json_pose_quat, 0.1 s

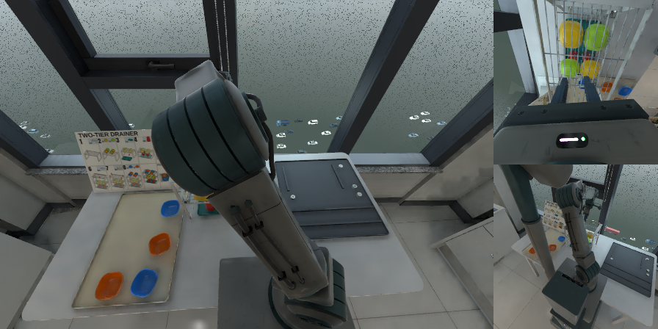R 495 228 340, 2 14 -99, -98 -18 -5, 31. Base. Camera 2 146 791, 66 -4 -75, -6 -100 0
{"arm": {"position": [0.495, 0.228, 0.340], "rotation": [0.062, -0.766, 0.638, 0.039], "gripper": 0.031}, "base": [0.000, 0.000, 0.000]}

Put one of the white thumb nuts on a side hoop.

{"arm": {"position": [0.522, 0.206, 0.363], "rotation": [0.169, -0.788, 0.589, 0.060]}}
